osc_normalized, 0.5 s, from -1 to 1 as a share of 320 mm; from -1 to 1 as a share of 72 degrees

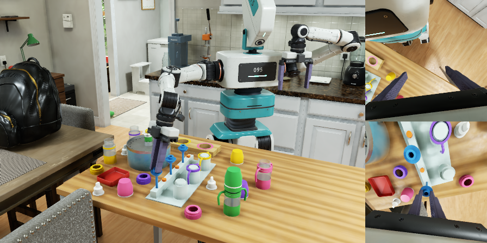R 582 -591 120, 12 -23 -97, 90 44 0, 23. L 276 129 316, 0 0 -100, 0 100 0, 128. Base. Camera 1735 -760 715, -92 22 -33, 23 97 0

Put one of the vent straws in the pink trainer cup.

[0.004, 0.067, 0.214, -0.002, 0.009, 0.000, 0.77, 0.000, 0.000, 0.000, 0.000, 0.000, 0.000, -1.00, 0.000, 0.000, 0.000]
